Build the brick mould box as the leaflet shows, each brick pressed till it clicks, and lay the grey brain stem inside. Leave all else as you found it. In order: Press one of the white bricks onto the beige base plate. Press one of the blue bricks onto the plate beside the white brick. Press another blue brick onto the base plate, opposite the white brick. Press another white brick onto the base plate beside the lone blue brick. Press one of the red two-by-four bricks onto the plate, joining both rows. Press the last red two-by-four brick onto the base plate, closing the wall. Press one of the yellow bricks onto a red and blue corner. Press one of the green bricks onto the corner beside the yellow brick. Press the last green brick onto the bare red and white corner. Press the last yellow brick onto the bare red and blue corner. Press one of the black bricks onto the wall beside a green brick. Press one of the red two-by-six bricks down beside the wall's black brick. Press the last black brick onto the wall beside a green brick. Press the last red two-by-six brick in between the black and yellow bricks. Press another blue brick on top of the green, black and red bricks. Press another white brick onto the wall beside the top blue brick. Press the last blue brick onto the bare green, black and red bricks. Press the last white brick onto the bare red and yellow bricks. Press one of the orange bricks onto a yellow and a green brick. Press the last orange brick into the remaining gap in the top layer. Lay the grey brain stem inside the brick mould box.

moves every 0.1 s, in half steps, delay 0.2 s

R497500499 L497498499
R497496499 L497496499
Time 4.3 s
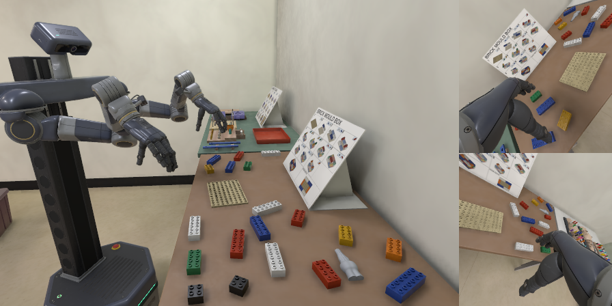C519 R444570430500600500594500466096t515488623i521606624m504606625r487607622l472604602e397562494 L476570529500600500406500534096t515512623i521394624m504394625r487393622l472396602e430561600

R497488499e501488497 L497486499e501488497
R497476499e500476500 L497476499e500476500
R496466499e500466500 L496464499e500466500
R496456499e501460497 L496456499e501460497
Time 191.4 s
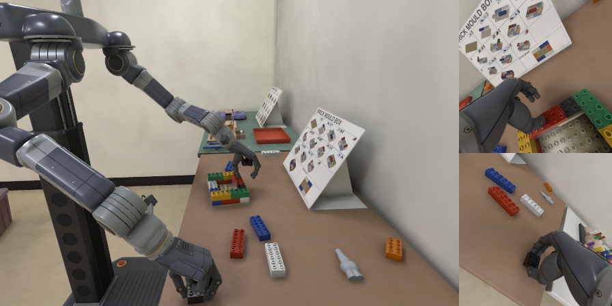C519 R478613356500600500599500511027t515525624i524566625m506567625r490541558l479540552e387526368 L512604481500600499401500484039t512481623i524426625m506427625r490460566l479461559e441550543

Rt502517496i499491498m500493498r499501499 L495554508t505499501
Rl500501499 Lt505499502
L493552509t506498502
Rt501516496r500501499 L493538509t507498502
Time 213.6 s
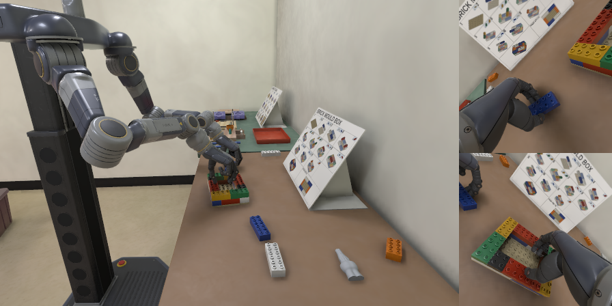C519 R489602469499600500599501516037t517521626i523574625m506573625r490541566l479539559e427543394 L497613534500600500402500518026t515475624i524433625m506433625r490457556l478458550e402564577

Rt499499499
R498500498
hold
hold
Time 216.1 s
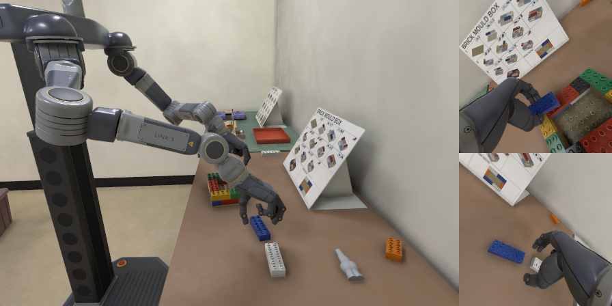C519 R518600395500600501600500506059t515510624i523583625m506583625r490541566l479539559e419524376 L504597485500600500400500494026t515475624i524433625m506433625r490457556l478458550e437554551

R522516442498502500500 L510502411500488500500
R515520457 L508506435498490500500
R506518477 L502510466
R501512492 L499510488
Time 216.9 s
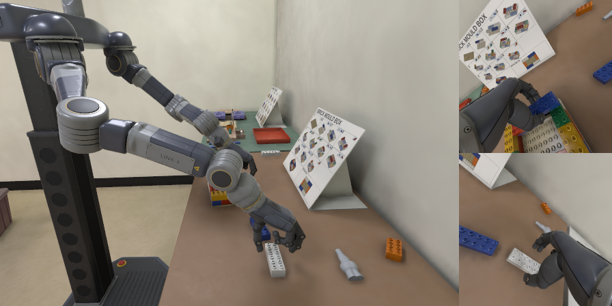C519 R524606380500600500600500504059t515510624i523583625m506583625r490541566l479539559e424529382 L507600463500600500401500484027t516475624i524433625m506433625r490457556l478458550e444546530

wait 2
R498494504 L498498504
hold
R496496504 Lt501484496i498508498
hold
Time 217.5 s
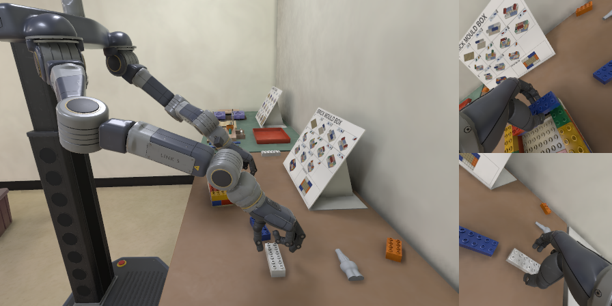C519 R524606381500600500600500504059t515510624i523583625m506583625r490541566l479539559e424529382 L507600464500600500401500484027t516475624i524433625m506433625r490457556l478458550e444546530

hold
L496500504498502500500
L494504506
L494508504498502500500
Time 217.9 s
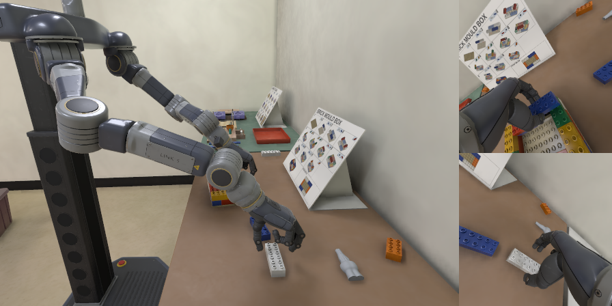C519 R524606381500600500600500504059t515510624i523583625m506583625r490541566l479539559e424529381 L507600464500600500401500485027t516475624i523433625m506433625r490457556l478458550e444546531

L496510502
L498506502
hold
Lt501483496i500509498m500507498
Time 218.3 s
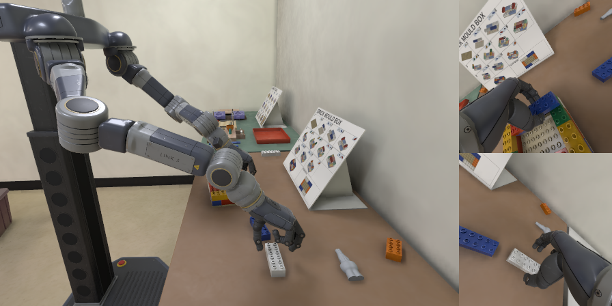C519 R523606381500600500600500504059t515510624i523583625m506583625r490541566l479539559e424529381 L507601464500600499401500486026t515475624i523433625m506433625r490457556l478458550e443547531

hold
R498500502t500506500i500496500m500496500 Lt501487497i499507499m500505499
R498510502500502500500t500513500i500488500m500488500 L498502502t500495499i499502499m500502499
R498520502t500513500i500488500 L498498502t500501500i499499500m500499500
R498526502t500511500i500488500m500488500 Lt500502500i500498500m500498500
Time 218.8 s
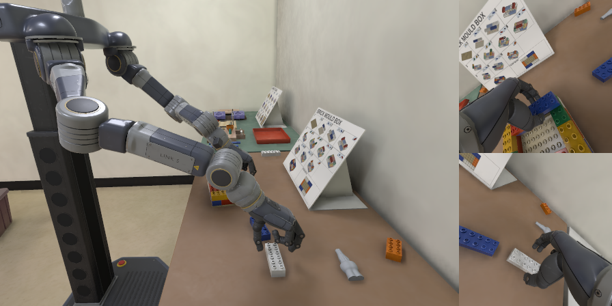C519 R523607381500600500600500503050t515515624i524579625m506579625r490541566l479539559e424530382 L507601464500600499401500486027t515475624i523433626m506433625r490457556l478458550e443547531

R496526502t500499500i500499500m499500500 L498496502t500503500i500497500m500497500
R496520504t500507498i500496499m500496499r500500499l500500499 L496488504t500504500i500495500m500496500
R498512502t501520495i499490498m500490497r500500497l500500498 L498476504i500496500m500496500
Rt503532489i498483496m500483494l501500497 L498470502t500502500i500497500r500501502l500500503
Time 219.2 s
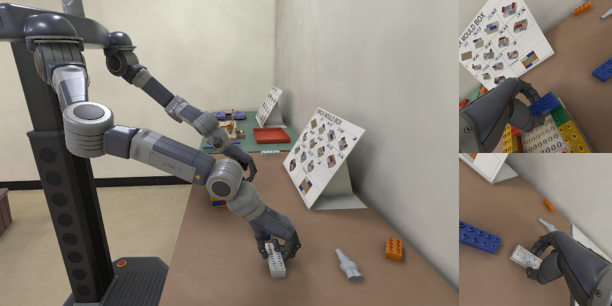C519 R524613381500600500600500503030t515525624i524569625m506570625r490541566l479539559e425533385 L507600464500600499401500486035t515479624i523428626m507429625r490457556l478458550e443547532

Rt503531488i498484495m499485494r500500497 L502472502m500498500r500502506l500501503
Rt503532488i498483495m499484494r500500497l501501497 L522482504500498500500r500502504l501502506
Rt503530489i498484495m499485495r500500497 L541492507502498500500r500502507l500501503
Rt503528490r500500497l500500498 L532502506502498500500l501502503
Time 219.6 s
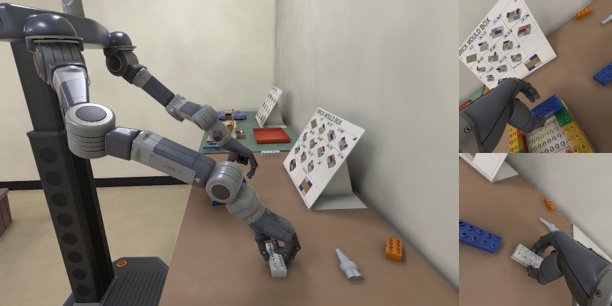C519 R524613381500600500600500503026t515527623i523568625m506568624r490541562l479539556e426533385 L509595465500600499401500485039t515480624i523427626m507427625r490459560l478460554e445545531

Rt503526491i499486496m499487495r500500497l500500498 L516510503i501500500r500501505l501501503
Rt502523492i499488497m500489496l500500498 L504516502r500500502l501501503
Rt502521494i499489498m500490497r500501497l500501498 L500520502
Rt502519495i499490498m500491497 L498522502l500500501
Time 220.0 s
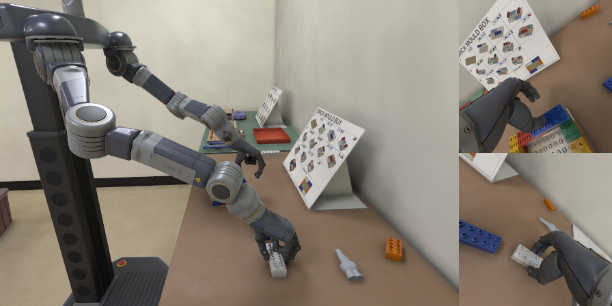C519 R524613381500600500600500503026t515527624i524567625m506567625r490540559l479540553e426533385 L514597465500600500401500484039t515480624i524427626m507426625r490460566l479461558e446543529

Rt502518495i499491497l500501499 L496524504
Rt501516495i499491497m499492497r499501499l500501499 L496534504
Rt501515496i499492498 L496542504e496504494
Rt501516496l500501499 L496544506t502499501e496504496
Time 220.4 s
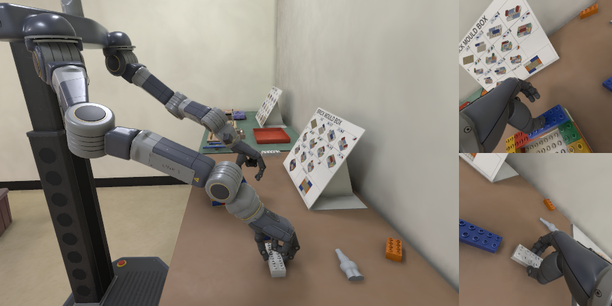C519 R523613381500600500600500503027t515526624i524568625m506568625r490541557l479541552e426533385 L514599465500600499401500484040t513481624i524427626m507426625r490460566l479461559e445543528

R502502502t502519495i499490498m500491497r500501499 L495552508t504498501
Rt502520494 L495554508
Rr500501499 L493556511t506497502
Rt502519494 L495558510t507497502
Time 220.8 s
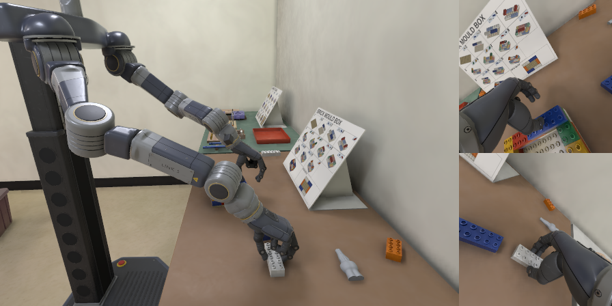C519 R523613381500600500600500503027t515526624i524567625m506568625r490542556l478542551e426534386 L515599464499600498401499485040t511481623i524427626m507426625r490460566l479461559e446542527

L495554510t508497502
L493542513t509497502
Rt502518495i499491497 L493524511t510497502
L495504508t509497502
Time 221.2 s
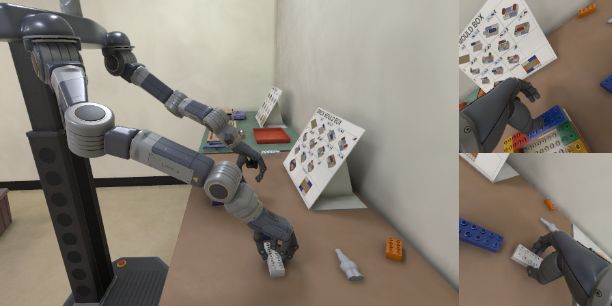C519 R523613381500600500600500503027t515526624i524567625m507568625r490543556l478542551e426534386 L514599464498600498401497485039t512481624i524427626m507426625r490460566l479461559e446542527

L496488504
L496486502
Rt502520494i499491498 L496488500t502499500
Rt501521494i499490498m499491497 Lt496502499
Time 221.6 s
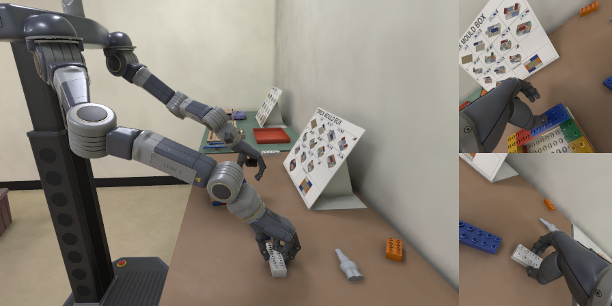C519 R524613381500600500600500503027t516526624i524567625m507567625r490543556l478542551e426533385 L514598465499600500401499484036t521478626i524427626m507426625r490460566l479461559e446543529

Lt494502499
L498500504
R496498502 L498496506t497506499i500495500m500495500
R494490502t501519494 L497488510500502500500t499510500i500490500m500490500
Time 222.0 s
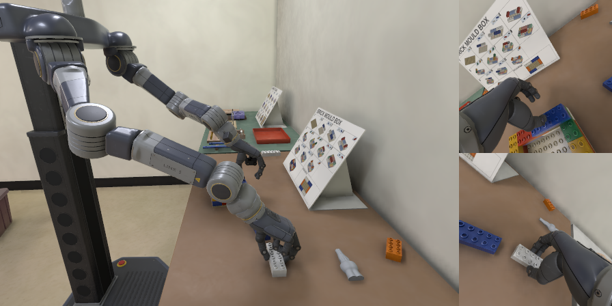C519 R524613381500600500600500503026t516526624i524568625m506568625r490543556l478542551e426533385 L514597465500600500401500484038t516480625i524426626m507426625r490460566l479461559e446543529

R494476504e497482486 L492484529500510500500
R497456508e494470478 L484486563500524500500t500506500e492526581
R495440516t502518495i499491497m500492497 L478490592500532500500e476536610
R492434531 L473494604500536500500e460538613
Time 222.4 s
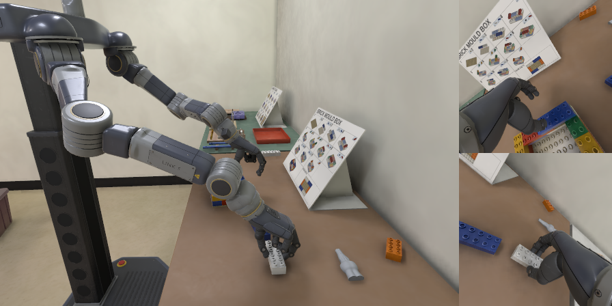C519 R523609381500600500600500503027t515526624i524567625m506568625r490543556l478542551e424530382 L513595472500600500400500493057t515489625i524417626m507417625r490460566l479461559e445546539

R489440547 L473498606500540502500e447534606
R486450561500498500500 L475498606500540502500e441528598
R483462577t502519495i498490498m499491497 L475498606500538500500e438522588
R482474591500496500500 L475498606500538500500e437514581
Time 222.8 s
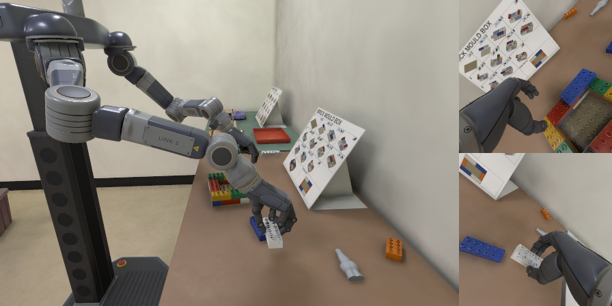C519 R521595393500600500600500504027t516526624i524567625m506568625r490543556l478542551e422521377 L507594497500600500403500525058t515490625i524417626m507417625r490460566l479461559e434554562

R481484602 L475498608500538502500e441504574
R478492610500496500500 L475498608500538502500e445496568
R478496612502496500500 L475498608500540500500
R478500612502496500500 L475498608500540500500
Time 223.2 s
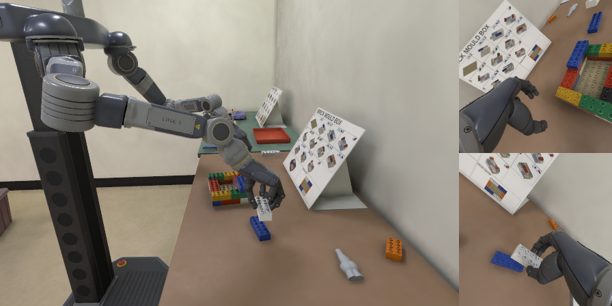C519 R517592415500600499600500507027t516526624i523568625m506568625r490543556l478542551e424517377 L502593520500600500414500552058t515490625i524417626m507417625r490460566l479461559e420556579

R478500612t501518495i499490497m500492497 L475498606500538502500
R478500610500496500500e536516534 L475498606502540502500
R478498610e541512537 L475496606500540500500
R478500610500496500500e541516543 L475496606500540500500
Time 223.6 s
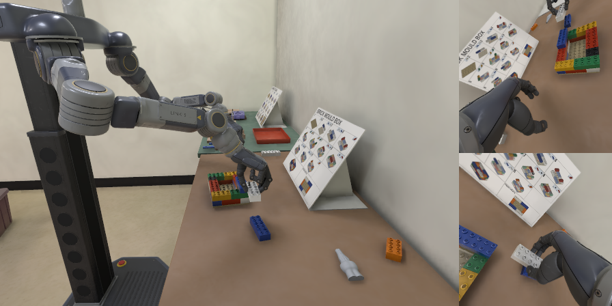C519 R513592436500600500600500509027t516526624i523568625m506568625r490543556l478542551e430521382 L497593541500600500430500572058t515490625i524417626m507417625r490460566l479461559e410553590

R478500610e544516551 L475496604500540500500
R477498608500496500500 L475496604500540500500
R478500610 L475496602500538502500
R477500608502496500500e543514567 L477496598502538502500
